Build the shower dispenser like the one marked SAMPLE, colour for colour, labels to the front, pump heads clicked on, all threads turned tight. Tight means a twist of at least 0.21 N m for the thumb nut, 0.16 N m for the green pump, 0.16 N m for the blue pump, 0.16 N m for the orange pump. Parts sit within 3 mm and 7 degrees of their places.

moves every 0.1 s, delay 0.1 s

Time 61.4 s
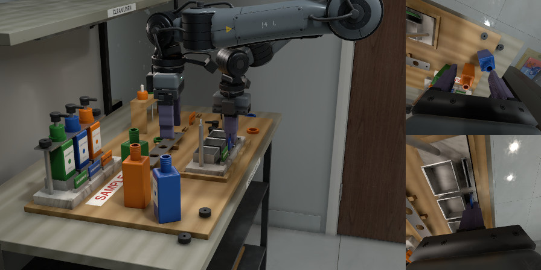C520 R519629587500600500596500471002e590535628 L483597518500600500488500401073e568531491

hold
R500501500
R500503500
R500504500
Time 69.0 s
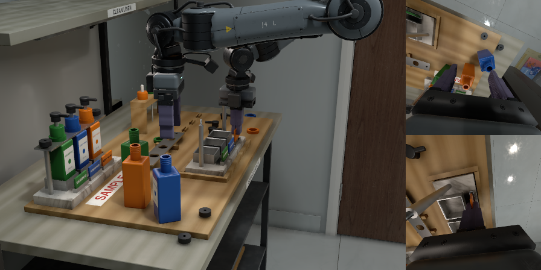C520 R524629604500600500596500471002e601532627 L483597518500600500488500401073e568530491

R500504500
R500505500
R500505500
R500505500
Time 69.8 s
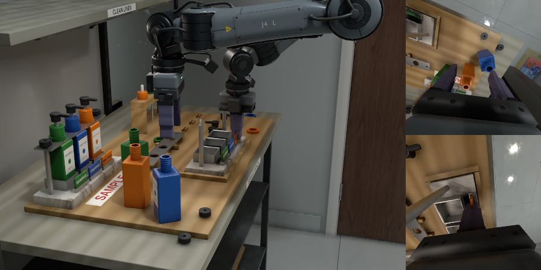C520 R524633604500600500596500471002e599532626 L483597518500600500488500401073e568530491

R500501500500500500540 L500500500500500500492
R500501500500500500540
R500501500500500500540
R500501500500500500540
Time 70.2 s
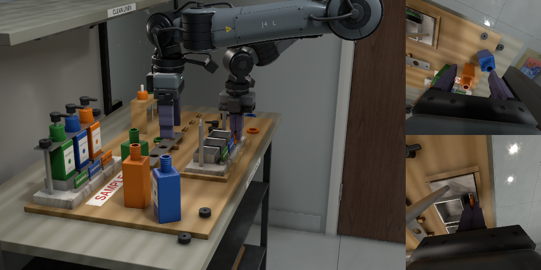C520 R524633604500600500596500471012e599532626 L483597518500600500488500401072e568530491

R500500500500500500538
hold
hold
hold
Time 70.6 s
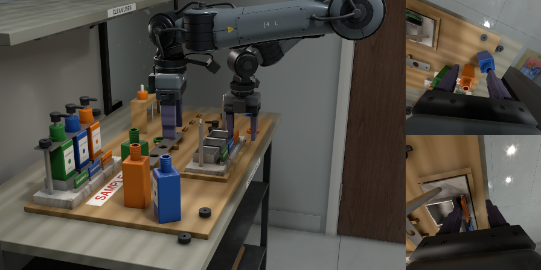C520 R528633603502600500596498472055e600532626 L484598518500600500488500401065e568530491

R485492505 L489500502500501500500
R485477505 L478503505500502500500
R482459508 L465506509500504501500
R480444512 L455509512500506501500
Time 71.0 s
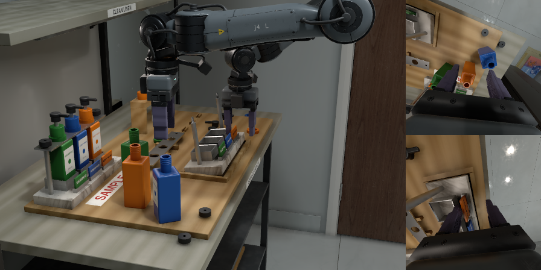C520 R526627603502600499596498471057e601532626 L478599519500600500486500401065e564532492

R478443517 L458511510500505500500
R473450525 L474514505500503500500
R469461536 L488512502500502500500
R472476549 L496506501
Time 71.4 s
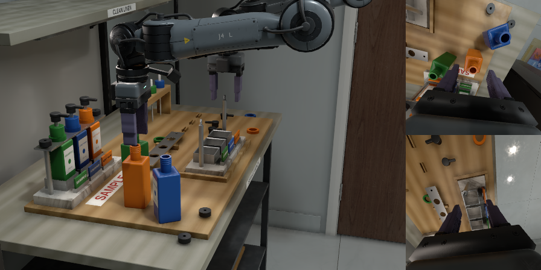C520 R514604613500600500596500471057e603531622 L463604522500600500479500402065e548536496

R479491558 L499501501
R486503562
R490511563
R492515563
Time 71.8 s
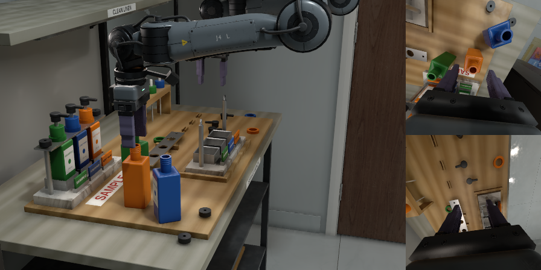C520 R506602638500600499596500471057e592535611 L462605522500600500479500402065e547537495

R494516563
R494516562
R495515551
R497516533e486501516
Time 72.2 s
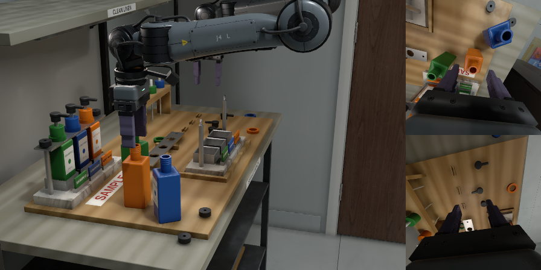C520 R503609665500600499596500471057e578537616 L462605522500600500479500402065e547537495

R499514516
R500507505
hold
hold
